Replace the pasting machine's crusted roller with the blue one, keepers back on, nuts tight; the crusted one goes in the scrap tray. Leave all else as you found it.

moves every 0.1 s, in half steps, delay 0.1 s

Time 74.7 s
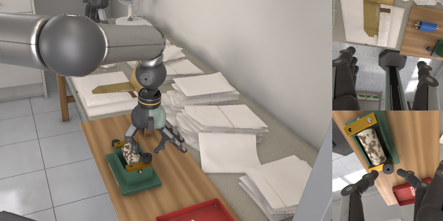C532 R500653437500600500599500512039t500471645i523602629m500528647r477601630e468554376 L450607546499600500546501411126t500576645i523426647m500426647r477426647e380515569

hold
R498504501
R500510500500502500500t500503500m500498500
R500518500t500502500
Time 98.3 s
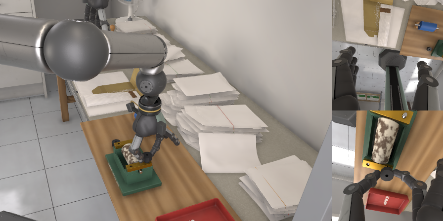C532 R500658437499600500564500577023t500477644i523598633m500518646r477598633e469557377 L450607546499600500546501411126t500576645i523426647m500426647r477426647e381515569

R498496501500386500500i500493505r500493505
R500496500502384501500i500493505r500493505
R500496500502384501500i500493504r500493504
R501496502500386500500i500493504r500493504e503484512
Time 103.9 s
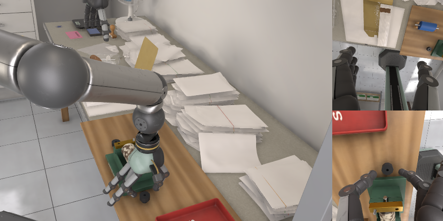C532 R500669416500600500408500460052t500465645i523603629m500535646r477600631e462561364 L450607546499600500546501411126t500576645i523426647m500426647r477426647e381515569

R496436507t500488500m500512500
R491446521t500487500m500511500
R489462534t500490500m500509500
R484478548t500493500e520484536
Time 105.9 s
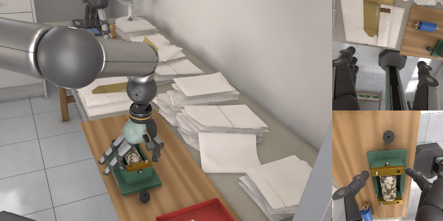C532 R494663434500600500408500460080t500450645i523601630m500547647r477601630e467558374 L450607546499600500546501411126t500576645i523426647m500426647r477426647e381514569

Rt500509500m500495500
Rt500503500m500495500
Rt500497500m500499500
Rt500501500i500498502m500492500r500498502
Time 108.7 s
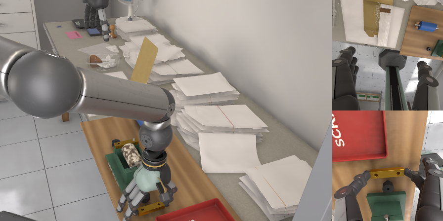C532 R504677405500600500408499461069t500455645i523579645m500541647r477577645e460564361 L450607546499600500546501411126t500576645i523426647m500426647r477426647e381515569

R498510501t500499500m500501500
hold
Rt500499500m500500499
Rt500498501
Rt500498500m500501500
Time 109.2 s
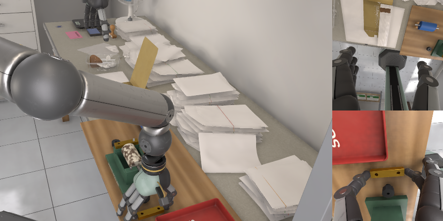C532 R504680405500600500408500461073t500453645i523579645m500544646r477577645e461565362 L450607546500600500546501411126t500576645i523426647m500426647r477426647e381515569

hold
Rt500499500
Rt500498500i500507496m500501500r500507496
Rt500495500i500514492m500505500r500514492
R498492501t500495500i500514492m500506500r500514492e504494505
R498482501t500495500i500512492r500511493e503488503
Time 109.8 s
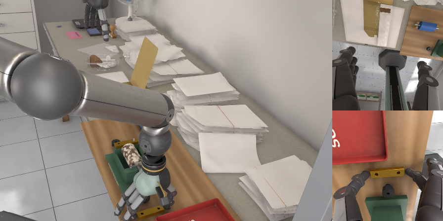C532 R504679405500600500408500461080t500449645i523588640m500547647r477586641e461565362 L450607546499600500546501411126t500576645i523426647m500426647r477426647e381515569

R498466501i500509493m500503500r500510493
R498446499i500508494r500509493
R498432501t500500499i500506495r500507494
R496430501t500501499r500505496
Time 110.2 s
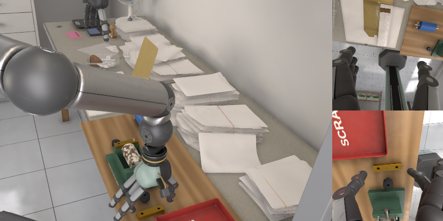C532 R504669405500600500408500461087t500445645i523600631m500551647r477599631e459561359 L450607546499600500546501411126t500576645i523426647m500426647r477426647e381515569

R494436508t500502500i500502498
R489446522
R483462538t500501500
R480480549
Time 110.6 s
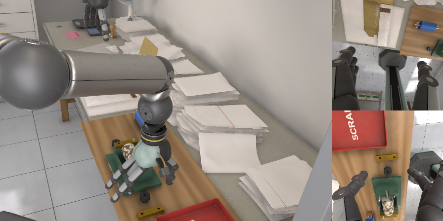C532 R503658408500600500408500461086t500447645i523602629m500551647r477603629e457558357 L450607546499600500546501411126t500576645i523426647m500426647r477426647e381515569

R475490567e525486537
R466496582
R462498595
R456500605
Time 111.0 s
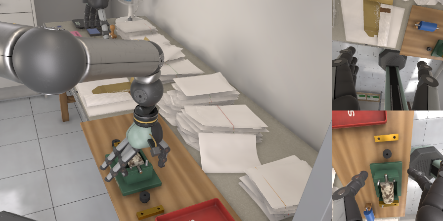C532 R497656424500600500408500461086t500447645i523602629m500551647r477602629e462556365 L450607546499600500546501411126t500576645i523426647m500426647r477426647e380515569

R455500608
R457498607
R463498593e528494579
R467498577
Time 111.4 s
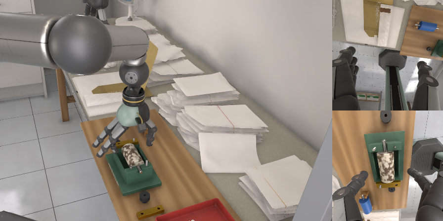C532 R487657450500600500408500461086t500447645i523602629m500551647r477602629e471555385 L450607546499600500546501411126t500576645i523426647m500426647r477426647e381515569

R475498554
R484500533499500498500
R491498519
hold
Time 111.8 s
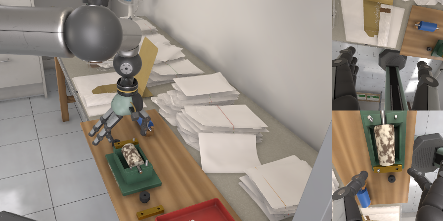C532 R484657459500600500408500461086t500447645i523602629m500551647r477602629e473555392 L450607546500600500546501411126t500576645i523426647m500426647r477426647e381515569

hold
hold
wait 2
R499498498
hold
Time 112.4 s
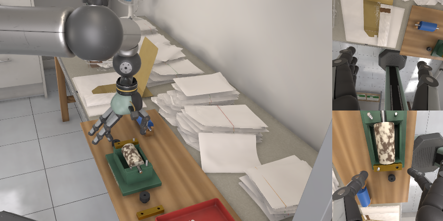C532 R483657459500600500408500461086t500447645i523602629m500551647r477602629e473555393 L450607546500600500546501411126t500576645i523426647m500426647r477426647e381515569

hold
hold
R496506501
R496514501t500501500m500499500
R496522501m500497500
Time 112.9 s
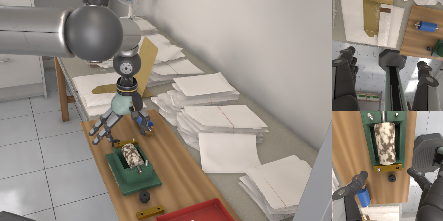C532 R484657459500600500408500461086t500447645i523602629m500551647r477602629e473556393 L450607546500600500546501411126t500576645i523426647m500426647r477426647e381515569

R496526501t500505500i500497502m500492500r500497502
R496524501t500502500i500501500m500498500r500501500
R498516501t500505500m500497500r500501499
R500506500t500507500m500495500
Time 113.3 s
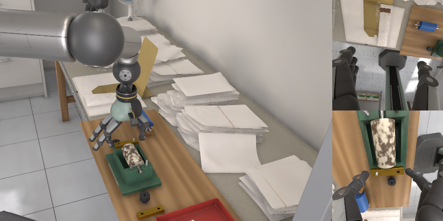C532 R483663459500600500408500461078t500450645i523601630m500546647r477601630e474559394 L450607546500600500546501411126t500576645i523426647m500426647r477426647e381515569

R498502499t500509500m500495500
Rt500502500m500499500
Rt500498500m500497500
Rt500502500i500497503m500490499r500498502
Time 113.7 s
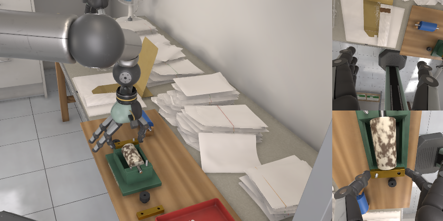C532 R483664459500600500408500461072t500455645i523603629m500544647r477602629e474559395 L450607546500600500546501411126t500576645i523426647m500426647r477426647e381515569

Rt500507499i500494505m500484498r500495505
R498496501t500510499i500494505m500483498r500494505
R498488501t500513499i500494505m500482498r500494505
R498478501i500494505m500482498r500494505
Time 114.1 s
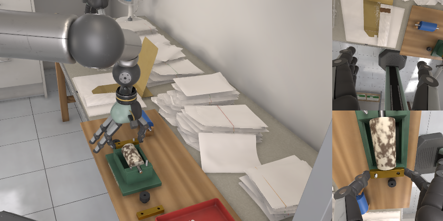C532 R483664459500600500408500461069t500454645i523598633m500541646r477599633e474559394 L450607546500600500546501411126t500576645i523426647m500426647r477426647e381515569

R500464500i500494505r500493505
R499452502i500493505r500493505
R492452510e499474511
R485464521m500481497r500495503e501468525
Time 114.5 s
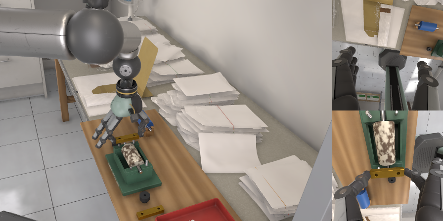C532 R483657459500600500408500461069t500455645i523592638m500541647r477591639e473556393 L450607546499600500546501411126t500576645i523426647m500426647r477426647e381515569

R478478535i500498501e502468539
R474490549e505482548
R465498561i500497501r500497502e507498562
R459498571i500496502r500497502e505500571
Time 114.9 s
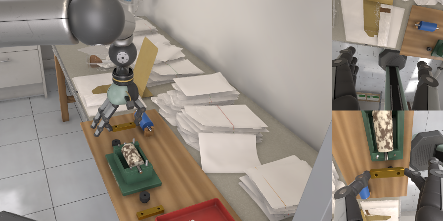C532 R479652468500600500408500461069t500455645i523587641m500541647r477586642e474550404 L450607546499600500546501411126t500576645i523426647m500426647r477426647e381515569

R460500567i500496502
R468504556i500495503r500499500
R475516544
R481534530
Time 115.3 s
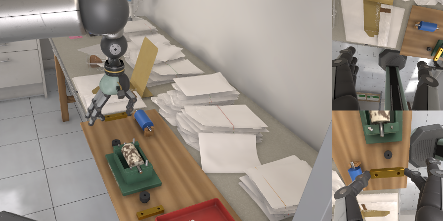C532 R472653481500600500408500461069t500455645i523583643m500541647r477583643e474551415 L450607546499600500546500411126t500576645i523426647m500426647r477426647e381515569

R488550518i500499500r500498501
R494562508t500509499m500486498
R498570501t500503500m500495500r500499500
R498570499t500499500i500501500m500501500r500501499
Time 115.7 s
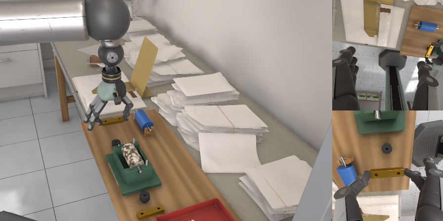C532 R469666486500600500408500461069t500455645i523580644m500541647r477582644e474561422 L450607546500600500546500411126t500576645i523426647m500426647r477426647e381515569

R498556499m500499500
R498540499m500500499
R498528499t500499500i500504498m500502500r500504498
R498518499t500495500i500511493m500507500r500510494
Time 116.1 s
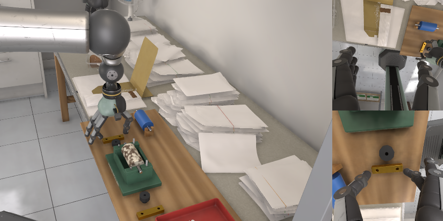C532 R469677486500600500408500461070t500454645i523581644m500542646r477583643e474566424 L450607546500600500546500411126t500576645i523426647m500426647r477426647e381515569

R499508498t500492500i500512493m500509500r500515490
Rt500493500i500512492r500513491
Rt500496500i500510492r500510493
Rt500499500i500507494r500506495
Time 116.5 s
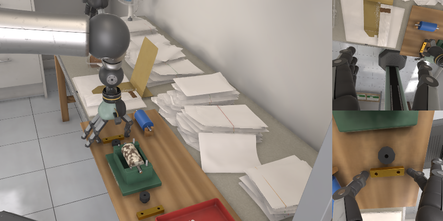C532 R469680486500600500408500461084t500448645i523594637m500550646r477596634e474568424 L450607546500600500546500411126t500576645i523426647m500426647r477426647e381515569

R498496501
R498488501i500506495e500490506
R498478499r500501499
R498458499i500504496
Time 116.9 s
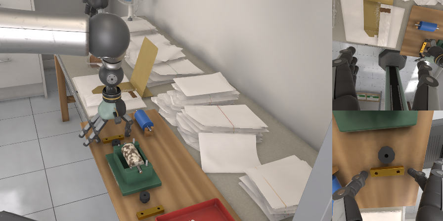C532 R469679486500600500408500461086t500447645i523598634m500551646r477602630e474567424 L450607546500600500546500411126t500576645i523426647m500426647r477426647e381515569

R498442499i500502498
R499430498
R499430496t500502500m500497500
R503438489t500505500m500494500
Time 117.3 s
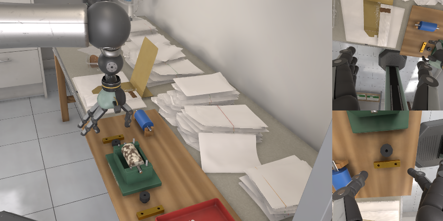C532 R469667486500600500408500461086t500447645i523602630m500551646r477602629e474560422 L450607546500600500546500411126t500576645i523426647m500426647r477426647e381514569

R509448479t500509500m500491500
R515468465t500511500m500489500e501474465
R524482450m500495500
R532492433t500506500m500495500
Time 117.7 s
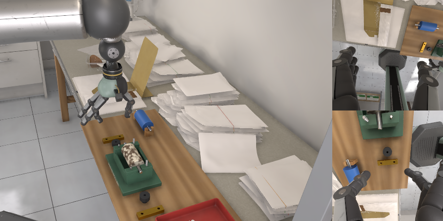C532 R471656482500600500408500461070t500454645i523602630m500542646r477602629e475553415 L450607546500600500546500411126t500576645i523426647m500426647r477426647e381515569

R535496424t500495500
R542498412t500501500i500498502m500489499r500498502
R545500405t500503500i500501499m500498501r500501500
R541500414t500504500i500500499m500497500
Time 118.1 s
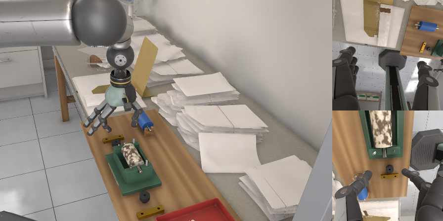C532 R480655465500600500408500461062t500456645i523602630m500536646r477602630e474552399 L450607546500600500546500411126t500576645i523426647m500426647r477426647e381515569

R533498431t500504500i500501499m500503501e487496444
R522498451500500500500e489494468
R514498467
R506502484r500502498
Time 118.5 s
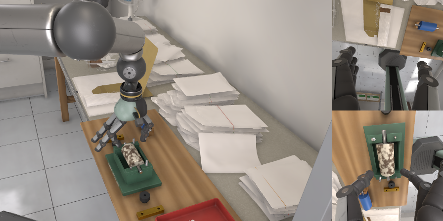C532 R487656449500600500408500461057t500461645i523603629m500536647r477601631e471552385 L450607546499600500546501411126t500576645i523426647m500426647r477426647e381515569

R500508494
hold
R498502501
hold
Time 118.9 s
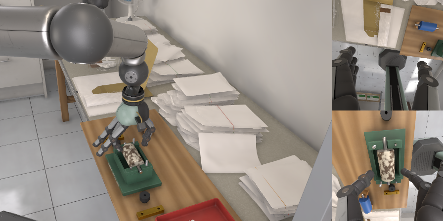C532 R489657446500600500408500461057t500461645i523603629m500536647r477601631e470552383 L450607546499600500546501411126t500576645i523426647m500426647r477426647e380515569

R498498501
R498498501
R498508501
R499518502t500502500m500498500r500502498
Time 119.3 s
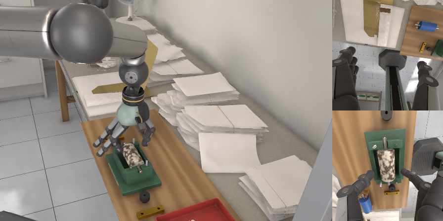C532 R489657446500600500408500461057t500461645i523603629m500536647r477601631e470552383 L450607546499600500546501411126t500576645i523426647m500426647r477426647e380515569

R499532502m500496499
R498540501t500507499i500496503m500490498r500499500
R498536499t500503500i500500499m500497500r500502498
R498524501t500505500i500501499m500497501
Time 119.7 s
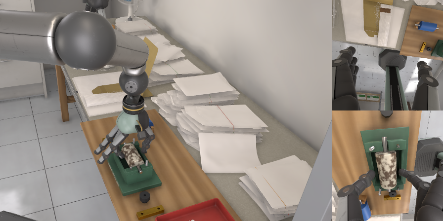C532 R489665447500600500408500461048t500465645i523600631m500530646r477599633e471556385 L450607546499600500546501411126t500576645i523426647m500426647r477426647e380515569

R498510501t500505500m500496501
Rt500505500m500495500
Rt500505500m500495500
Rt500502500m500500499
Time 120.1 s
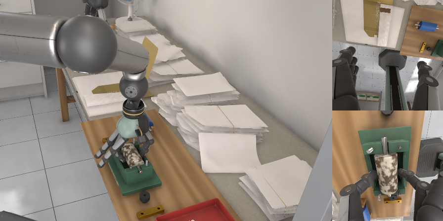C532 R489667447500600500408500461041t500469645i523603629m500528647r477599632e472558386 L450607546500600500546501411126t500576645i523426647m500426647r477426647e380515569

Rt500505499i500498502m500490498r500502498
Rt500511497i500495504m500481494r500499501
R496496501t500515496i500494505m500475492r500496503
R498486501t500515496i500494505r500494505
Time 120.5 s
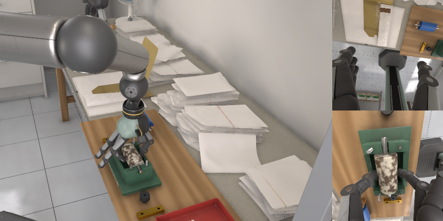C532 R489667447500600500408500461038t500470645i523600631m500526647r477598633e471558385 L450607546499600500546501411126t500576645i523426647m500426647r477426647e380515569

R498474501t500516495i500494505r500494505
R498456501i500493505r500493505
R500442500i500493505r500495503
R502440493i500493504m500476492
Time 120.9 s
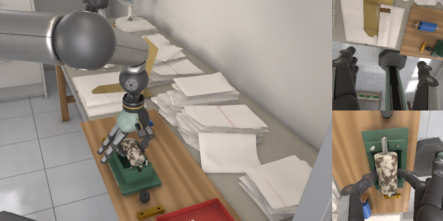C532 R489661447500600500408500461038t500471645i523592637m500526647r477589640e471555384 L450607546499600500546501411126t500576645i523426647m500426647r477426647e380515569

R508446485500502500500i500493504r500501499
R522462473500512500500i500493504e492482486
R533480460498524501500i500493504e492492479
R545492444500538500500e491504474
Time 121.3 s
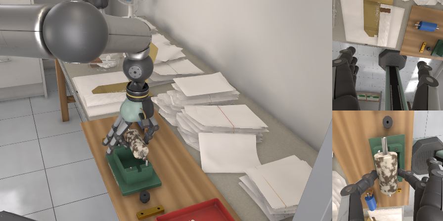C532 R493651442500600500406500467038t500471645i523584642m500526647r477584643e469551380 L450607546500600500546500411126t500576645i523426647m500426647r477426647e380515569

R556498431500556500500e487506468
R565498418500576500500
R575496409499592498500
R577494409499598498500
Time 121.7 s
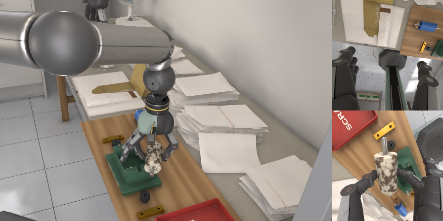C532 R507651425499600501401499516037t500471645i523580644m500526647r477584643e466552372 L450607546499600500546501411126t500576645i523426647m500426647r477426647e381515569

R574496407498598499500
R572496414498588499500
R566496422499576498500
R553498436499558498500e509504516
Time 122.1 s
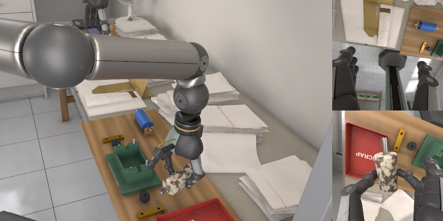C532 R525651403500600500439499580037t500471645i523580644m500526647r477584643e464556369 L450607546500600500546501411126t500576645i523426647m500426647r477426647e380515569

R540504450499540498500
R527518464498524499500
R518536476498516501500
R509550489
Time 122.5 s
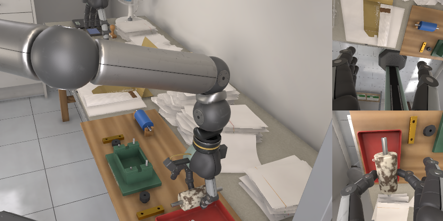C532 R532655394500600500458500591037t500471645i523580644m500526647r477584643e466557371 L450607546500600500546501411126t500576645i523426647m500426647r477426647e380515569

R501554498
R496540501
R496524501
R496510501
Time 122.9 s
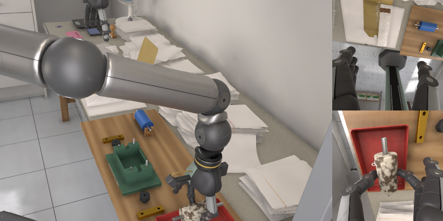C532 R533666393499600500460500592037t500471645i523580644m500526647r477584643e468563375 L450607546499600500546501411126t500576645i523426647m500426647r477426647e380515569

hold
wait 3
R496494501
R494494502
hold
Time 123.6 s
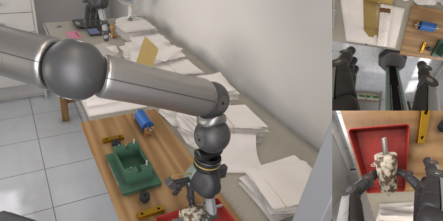C532 R533667394499600500460500592037t500471645i523580644m500526647r477584643e468564375 L450607546499600500546501411126t500576645i523426647m500426647r477426647e380515569

hold
hold
R501504498
R505516496t500512497i500499500m500482494r500504498
R504530499500502500500t500504499m500494498r500501499
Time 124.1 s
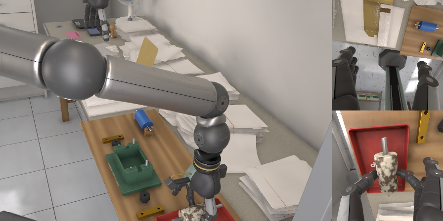C532 R533667393500600500460500592037t500471645i523580644m500526647r477584643e468564375 L450607546499600500546501411126t500576645i523426647m500426647r477426647e380515569

R502534499t500499500i500501500m500501500r500499500
R498528499i500501500
R496516501t500499500r500500501
R496506501t500499500m500501500r500502499
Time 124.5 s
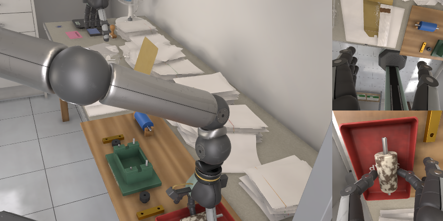C532 R534675393499600500461500592041t500469645i523580644m500528647r477584643e469569378 L450607546499600500546501411126t500576645i523426647m500426647r477426647e380515569

Rt500497500i500504498m500504500r500504498
Rt500493500i500510494m500508500r500508495
Rt500491500i500515490r500511492
Rt500495500i500515490r500512491
